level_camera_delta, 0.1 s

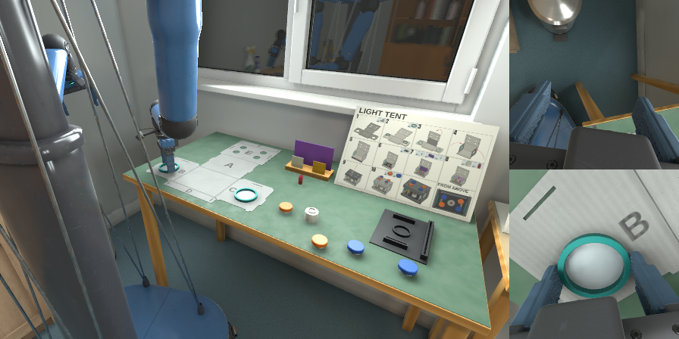R -336 509 995, 0 100 0, 48 0 -88, 78. L -643 286 1028, -7 94 33, 73 -18 66, 94. Base. Camera 528, 1 47 88, 100 -2 0

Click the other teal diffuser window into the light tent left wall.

R500500500500500500516 L500500500 B500500500
